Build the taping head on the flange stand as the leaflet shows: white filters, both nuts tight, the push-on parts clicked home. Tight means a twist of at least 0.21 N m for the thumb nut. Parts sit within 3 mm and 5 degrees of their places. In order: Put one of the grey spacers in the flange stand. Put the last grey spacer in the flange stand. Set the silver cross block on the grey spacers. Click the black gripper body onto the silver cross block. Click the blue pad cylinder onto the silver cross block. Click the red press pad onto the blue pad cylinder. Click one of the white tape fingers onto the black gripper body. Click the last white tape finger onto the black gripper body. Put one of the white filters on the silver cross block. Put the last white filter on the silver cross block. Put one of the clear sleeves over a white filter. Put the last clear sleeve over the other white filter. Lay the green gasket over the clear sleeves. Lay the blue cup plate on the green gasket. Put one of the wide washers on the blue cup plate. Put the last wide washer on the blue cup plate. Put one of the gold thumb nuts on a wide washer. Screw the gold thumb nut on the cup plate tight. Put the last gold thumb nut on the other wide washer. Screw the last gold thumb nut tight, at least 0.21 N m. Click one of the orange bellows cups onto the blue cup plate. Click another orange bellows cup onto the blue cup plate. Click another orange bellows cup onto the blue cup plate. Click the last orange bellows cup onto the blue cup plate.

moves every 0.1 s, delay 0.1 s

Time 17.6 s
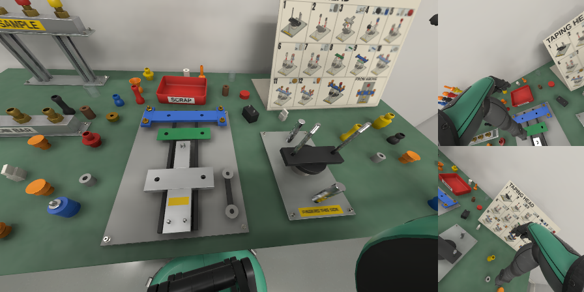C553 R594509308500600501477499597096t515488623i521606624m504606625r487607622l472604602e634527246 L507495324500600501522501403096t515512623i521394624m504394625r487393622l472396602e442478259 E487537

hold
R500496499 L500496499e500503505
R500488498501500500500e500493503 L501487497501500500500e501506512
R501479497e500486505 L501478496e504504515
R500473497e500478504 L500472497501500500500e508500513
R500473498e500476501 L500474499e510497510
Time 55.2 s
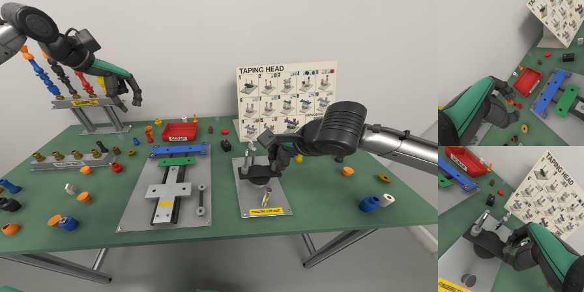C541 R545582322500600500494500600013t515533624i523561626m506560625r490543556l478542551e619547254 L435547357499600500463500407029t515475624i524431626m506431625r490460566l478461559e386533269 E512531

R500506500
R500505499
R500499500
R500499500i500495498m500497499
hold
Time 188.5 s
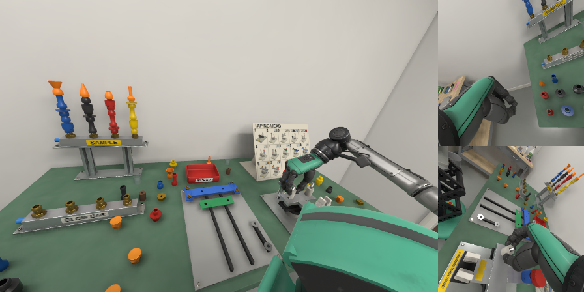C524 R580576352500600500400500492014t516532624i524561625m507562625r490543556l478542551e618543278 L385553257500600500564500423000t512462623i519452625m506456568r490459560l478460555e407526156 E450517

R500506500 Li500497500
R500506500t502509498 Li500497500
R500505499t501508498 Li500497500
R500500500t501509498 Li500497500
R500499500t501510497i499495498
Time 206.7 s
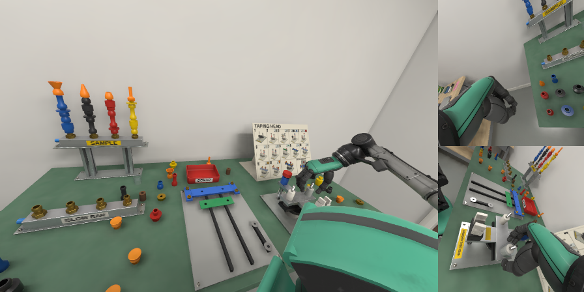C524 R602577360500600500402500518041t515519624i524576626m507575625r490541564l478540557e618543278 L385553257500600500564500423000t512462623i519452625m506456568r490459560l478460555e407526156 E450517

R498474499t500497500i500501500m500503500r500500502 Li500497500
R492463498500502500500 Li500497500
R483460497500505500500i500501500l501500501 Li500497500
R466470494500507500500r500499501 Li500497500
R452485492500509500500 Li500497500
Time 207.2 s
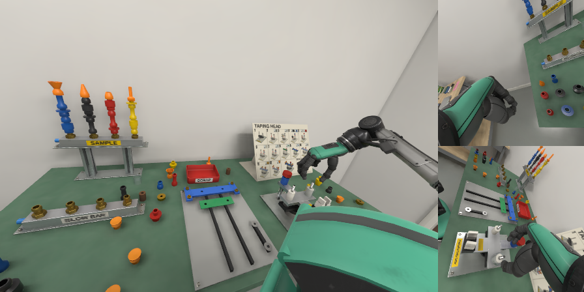C524 R592561358500600500403500525046t514516624i524577626m507578625r490540566l479540559e618539278 L385553257500600500564500423000t512462623i519452625m506456568r490459560l478460555e407526156 E450517

R445496493500509500500l500499501 Li500497500
R444501494500510500500 Li500497500
R444504495500510501500 Li500497500
R443506496500510501500 Li500497500
R443507498500510501500 Li500497500
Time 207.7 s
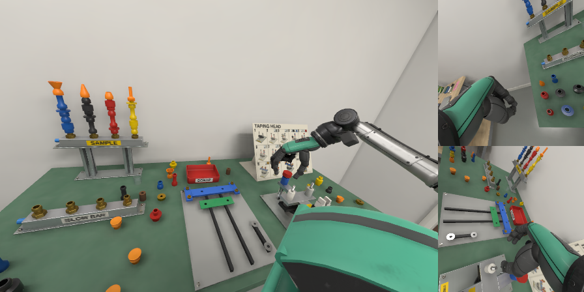C524 R563562355501600499409501542046t514516624i524577626m507578625r490540566l478539560e618537275 L385553257500600500564500423000t512462623i519452625m506456568r490459560l478460555e407526156 E450517

R443508499500509501500 Li500497500
R444509500501509501500 Li500497500
R444510500501510501500 Li500497500
R444510501501510501500 Li500497500
R444511503501510500500 Li500497500
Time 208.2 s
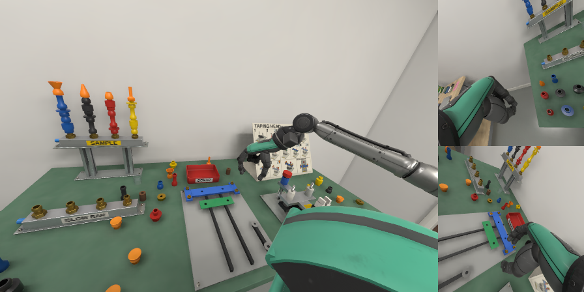C524 R536566355500600500417500556046t514516624i524577626m507578625r490540566l478539560e616531285 L385553257500600500564500423000t512462623i519452625m506456568r490459560l478460555e407526156 E450517

R444512504501510500500 Li500497500
R443512505501510501500 Li500497500
R444512506501510501500 Li500497500
R444512507501509501500 Li500497500
R444512508501509500500 Li500497500
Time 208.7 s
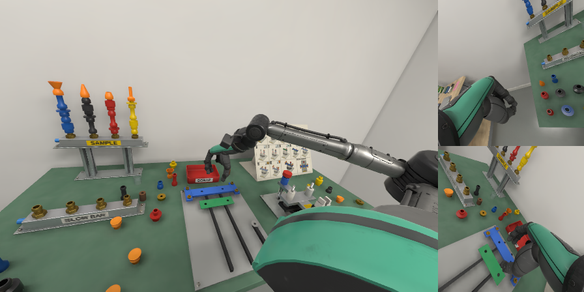C524 R504573358500600499429501570046t514516624i524577626m507578625r490540566l478539560e603530309 L385553257500600500564500423000t512462623i519452625m506456568r490459560l478460555e407526156 E450517

R444512508501510500500 Li500497500
R445513509501510501500 Li500497500
R445513511501510501500 Li500497500
R445514512501510500500e441535533 Li500497500
R445514512501510500500e437527526 Li500497500
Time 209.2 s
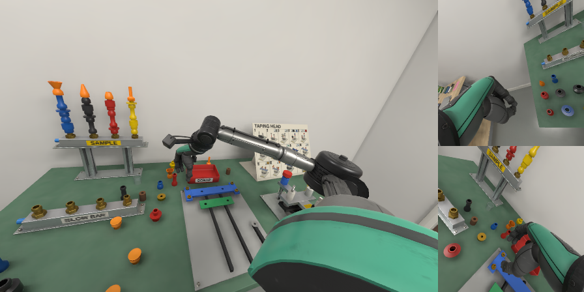C524 R478579363500600499441501581046t514516624i524577626m507578625r490540566l478539560e577547332 L385553257500600500564500423000t512462623i519452625m506456568r490459560l478460555e407526156 E450517

R445514513501510500500 Li500497500
R446514514501510500500 Li500497500
R447515515501510500500 Li500497500
R448516516502510500500 Li500497500
R449517517502509500500 Li500497500
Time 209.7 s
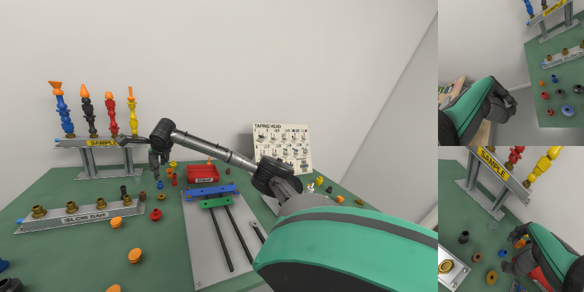C524 R450587370500600499457501590046t514516624i524577626m507578625r490540566l478539560e545557338 L385553257500600500564500423000t512462623i519452625m506456568r490459560l478460555e407526156 E450517

R454516516501509500500 Li500497500
R465515513501507500500 Li500497500
R477512509502505500500 Li500497500
R489507505 Li500497500
Li500497500
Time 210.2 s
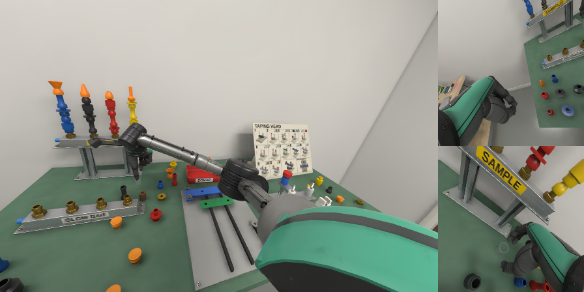C524 R434593375500600499466501594046t514516624i524577626m507578625r490540566l478539560e526559335 L385553257500600500564500423000t512462623i519452625m506456568r490459560l478460555e407526156 E450517

Li500497500
Li500497500
R499502501 Li500497500
R498508504 Li500497500
R497514506e497501499 Li500497500
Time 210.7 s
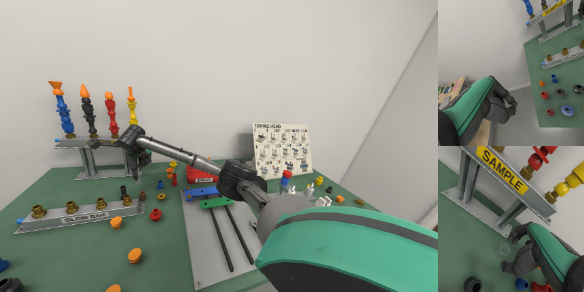C524 R434595376500600500466500594046t514516624i524577626m507578625r490540566l478539560e525559334 L385553257500600500564500423000t512462623i519452625m506456568r490459560l478460555e407526156 E450517

R498517505 Li500497500
R499515502 Li500497500
R501509500 Li500497500
R501502500 Li500497500
Li500497500
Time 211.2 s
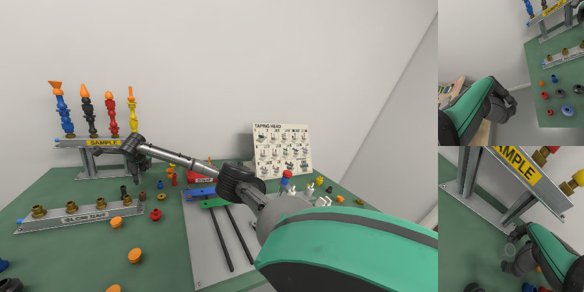C524 R433601378500600500466500594046t514516624i524577626m507578625r490540566l478539560e525561334 L385553257500600500564500423000t512462623i519452625m506456568r490459560l478460555e407526156 E450517

Li500497500
R500500500t501503500i500496500m500497500 Li500497500
Rt501509500i500490500m500491500 Li500497500
R500501500t500505500i500498499m500494500 Li500497500
Rt500505499i500498499m500498499r500500499l500500499 Li500497500
Rt500501500i500496500m500498500r500501500 Li500497500
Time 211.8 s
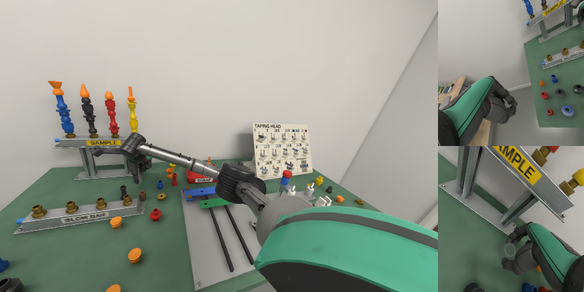C524 R433601378500600500466500594034t515522624i524572625m507571625r490540566l478539560e525561334 L385553257500600500564500423000t512462623i519452625m506456568r490459560l478460555e407526156 E450517

Rt500503500i500496500m500496500 Li500497500
Ri500496501m500496501r500500501l501500500 Li500497500
Rt500503500i500498500m500496500 Li500497500
Rt500499500i500499500m499500500 Li500497500
Rt500503499i500498499m500499499r500500499 Li500497500
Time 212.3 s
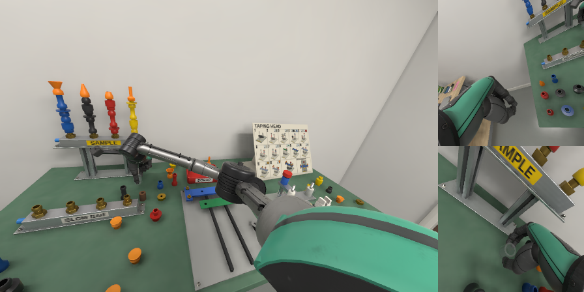C524 R433601378500600500466500594028t515524624i524567626m506567625r490540566l479539559e525561334 L385553257500600500564500423000t512462623i519452625m506456568r490459560l478460555e407526156 E450517

Rt501508499i499496499m500497499r500500497l500501498 Li500497500
Rt501512498i499495499m500496499l501500497 Li500497500
Rt501510498r500500497 Li500497500
R501497499t501510498i499493499m500495499r500500497l501500497 Li500497500
R502488496500499500500i499492498r500500497 Li500497500
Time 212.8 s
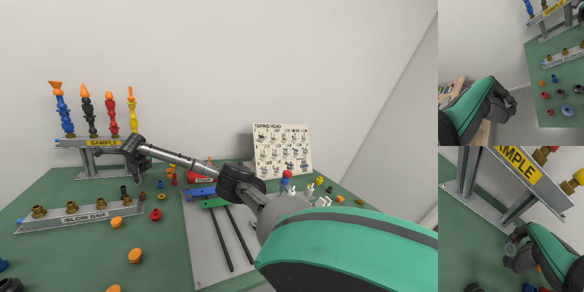C524 R433601378500600500466500594025t515527624i524568626m506566625r490540563l479539556e525561334 L385553257500600500564500423000t512462623i519452625m506456568r490459560l478460555e407526156 E450517

R505479490500498500500r500500497l500500498 Li500497500
R512473477500495500500t501508498i500493498m500496499r500500497l500500498 Li500497500
R519471466500492500500i500495499m500497499l500500498 Li500497500
R525470461499490500500t501509498r500501497l500501498 Li500497500
R528471461499490500500t501511498i499494499m499496499e532490506 Li500497500
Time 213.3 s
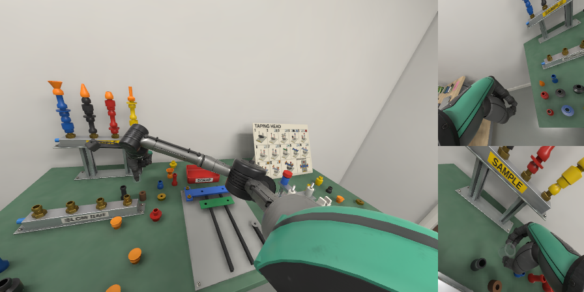C524 R441588365499600501457499590025t515526624i524567626m507565625r490540559l479539553e536558337 L385553257500600500564500423000t512462623i519452625m506456568r490459560l478460555e407526156 E450517

R529471462499490499500m499496498l500501499e531488505 Li500497500
R530471463499490499500r499501499l500501499 Li500497500
R532471464499490499500i499493498 Li500497500
R534470466499490499500r500501499l500501499 Li500497500
R536470467499490499500 Li500497500
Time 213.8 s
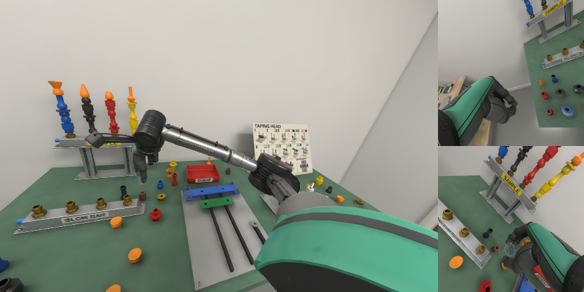C524 R459571344499600501440499580025t515526624i524566626m506565624r490541557l478541551e552553338 L385553257500600500564500423000t512462623i519452625m506456568r490459560l478460555e407526156 E450517

R537470469499490499500 Li500497500
R538470472499491499500t501511497r500502499 Li500497500
R539470474499490499500 Li500497500
R541470476499490499500 Li500497500
R542469478499490499500 Li500497500
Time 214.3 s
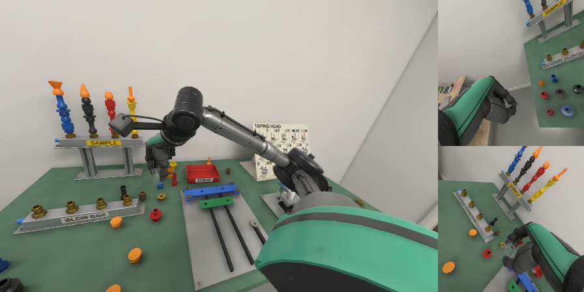C524 R479556330500600501427499569024t515526624i524566626m506565624r490543556l478542551e570545335 L385553257500600500564500423000t512462623i519452625m506456568r490459560l478460555e407526156 E450517

R544469481499490500500 Li500497500
R545470484499490500500 Li500497500
R547471487499490499500 Li500497500
R547471490498490499500e550483459 Li500497500
R548472493498490500500e543490456 Li500497500
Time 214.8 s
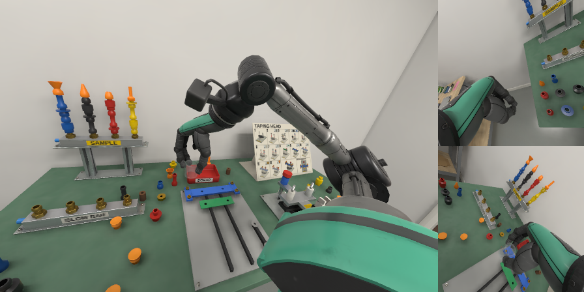C524 R503541323500600500416500555024t515526624i524566626m506565624r490543556l478542551e596535319 L385553257500600500564500423000t512462623i519452625m506456568r490459560l478460555e407527156 E450517

R549473497499490500500 Li500497500
R551474501499490500500 Li500497500
R552476504499490500500 Li500497500
R552478507499490500500 Li500497500
R552481510499490499500 Li500497500
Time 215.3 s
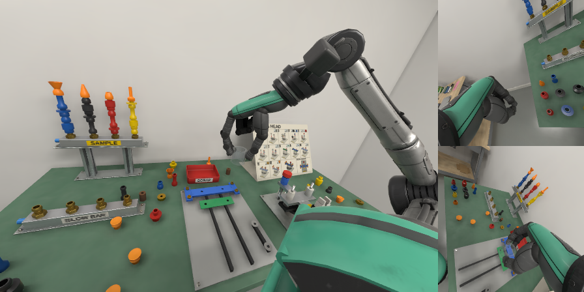C524 R530529325499600500408499539024t515526624i524566626m506565624r490543556l478542551e611537299 L385553257500600500564500423000t512462623i519452625m506456568r490459560l478460555e407527156 E450517

R552484515499490499500 Li500497500
R552488518499490500500e505510490 Li500497500
R552493521500490500500e504508491 Li500497500
R551498524500490499500e505497486 Li500497500
R550504527500491499500e506490481 Li500497500
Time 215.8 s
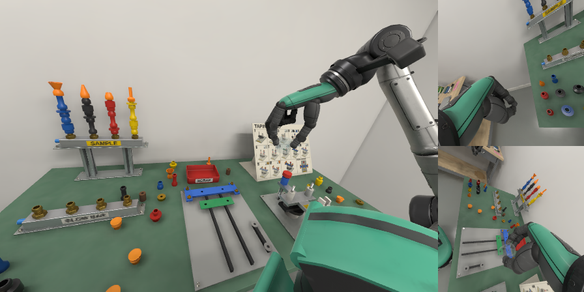C524 R554525334499600500403499524024t515526624i524566626m506565624r490543556l478542551e614540291 L385553257500600500564500423000t512462623i519452625m506456568r490459560l478460555e407527156 E450517

R547511528500490499500e505487482 Li500497500
R543519528500490500500e503492488 Li500497500
R539528527500490500500e502500494 Li500497500
R532537525500491499500e501508499 Li500497500
R525543521500491499500 Li500497500
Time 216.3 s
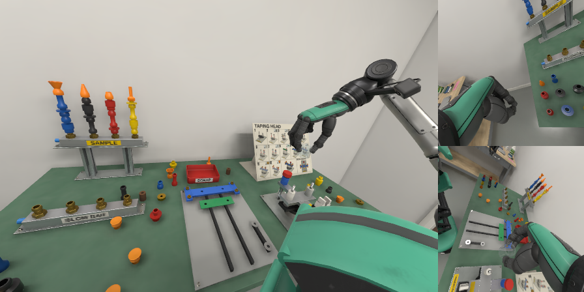C524 R575537348499600499400499507024t515526624i524566626m506565624r490543556l478542551e616538286 L385553257500600500564500423000t512462623i519452625m506456568r490459560l478460555e407527156 E450517

R517547515500491499500 Li500497500
R511546509501491500500 Li500497500
R505537504501493500500 Li500497500
R502526501501495500500 Li500497500
R501513500 Li500497500
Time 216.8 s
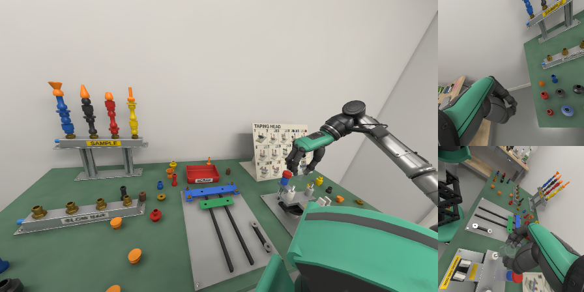C524 R580559352500600500400500492024t515526624i524566626m506565624r490543556l478542551e617544284 L385553257500600500564500423000t512462623i519452625m506456568r490459560l478460555e407527156 E450517

Li500497500
Li500497500
Li500497500
Li500497500
Li500497500
R500501500 Li500497500
R500504500 Li500497500
R500505500 Li500497500
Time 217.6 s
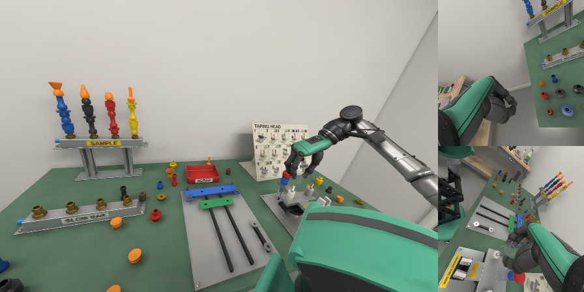C524 R580560352500600500400500492024t515526624i524566626m506565624r490543556l478542551e617544283 L385553257500600500564500423000t512462623i519452625m506456568r490459560l478460555e407527156 E450517

R501505500 Li500497500
R501505500 Li500497500
R501506500 Li500497500
R500506499 Li500497500
R500506499 Li500497500
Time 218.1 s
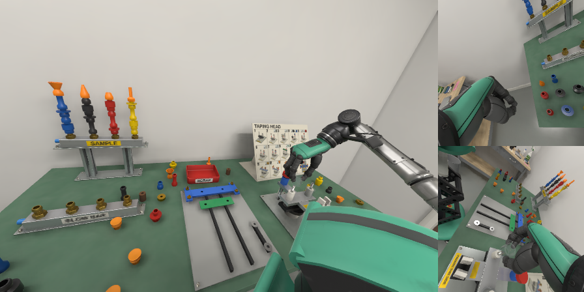C524 R580563352500600500400500492024t515526624i524566626m506565624r490543556l478542551e617545282 L385553257500600500564500423000t512462623i519452625m506456568r490459560l478460555e407527156 E450517

R500505500 Li500497500
R500505500 Li500497500
R500505500 Li500497500
R500506500 Li500497500
R500506500 Li500497500
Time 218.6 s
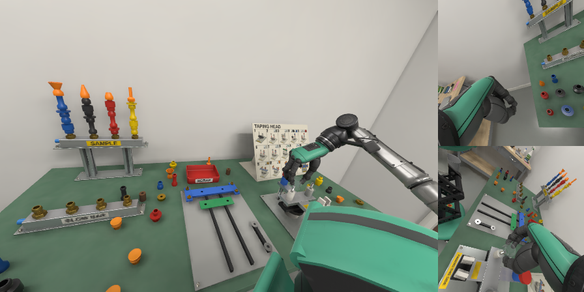C524 R580566352500600500400500492024t515526624i524566626m506565624r490543556l478542551e617546281 L385553257500600500564500423000t512462623i519452625m506456568r490459560l478460555e407527156 E450517

R500505500 Li500497500
R500505500 Li500497500
R500505500 Li500497500
R500506499 Li500497500
R500506499 Li500497500
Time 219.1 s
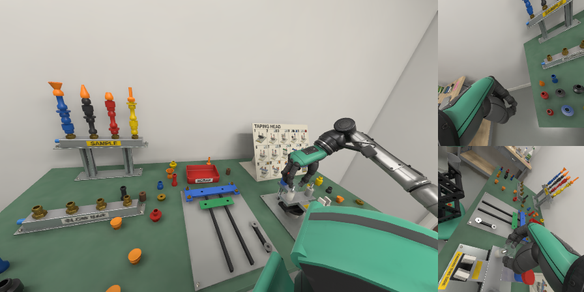C524 R580569352500600500400500492024t515526624i524566626m506565624r490543556l478542551e617546280 L385553257500600500564500423000t512462623i519452625m506456568r490459560l478460555e407527156 E450517

R501505500 Li500497500
R501505500 Li500497500
R500505500 Li500497500
R500506500t502512497i498493498m501497499 Li500497500
R500499500 Li500497500
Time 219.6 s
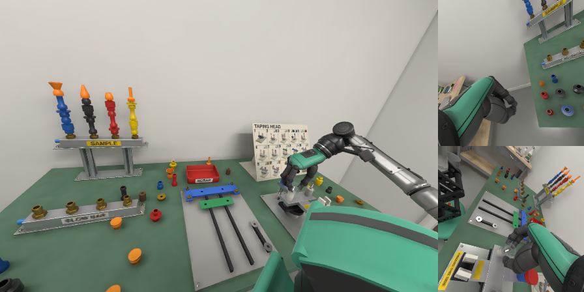C523 R581572353500600501400500492025t515525624i524565625m506564624r490543556l478542551e617547280 L385553257500600500564500423000t512462623i519452625m506456568r490459560l478460555e407527156 E450517

Li500497500
Li500497500
Li500497500
Li500497500
Li500497500
R500500500 Li500497500
R500502500499500500500 Li500497500
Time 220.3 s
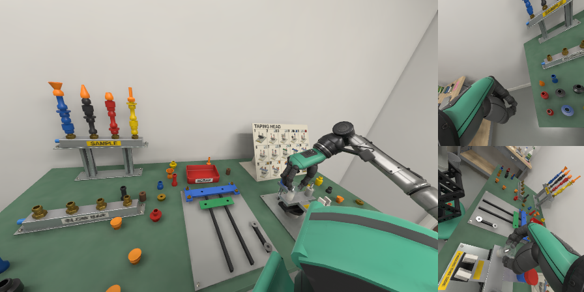C524 R581571352500600500400500492025t515525624i523566625m507565624r490543556l478542551e617547280 L385553257500600500564500423000t512462623i519452625m506456568r490459560l478460555e407527156 E450517

R499503500 Li500497500
R499504500 Li500497500
R500506500 Li500497500
R501507500 Li500497500
R500505500 Li500497500
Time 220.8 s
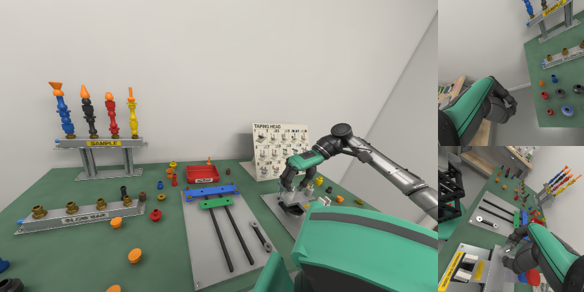C524 R580573352500600499400500492025t515525624i523566625m507565624r490543556l478542551e617547280 L385553257500600500564500423000t512462623i519452625m506456568r490459560l478460555e407527156 E450517

R500505499 Li500497500
R500505499 Li500497500
R500505500 Li500497500
R500505500 Li500497500
R501506500 Li500497500
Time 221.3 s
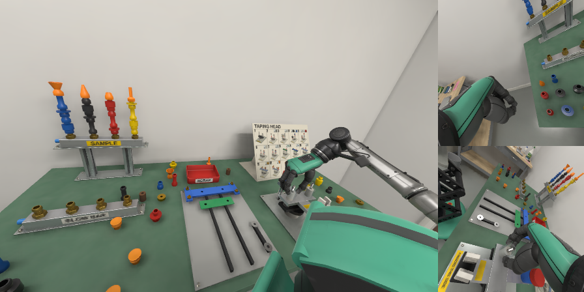C524 R580576352500600499400500492025t515526624i523566625m507565624r490543556l478542551e618548279 L385553257500600500564500423000t512462623i519452625m506456568r490459560l478460555e407527156 E450517

R501506499 Li500497500
R500505499 Li500497500
R500505500 Li500497500
R501505500 Li500497500
R501504499t502509499i500494499m500498500 Li500497500
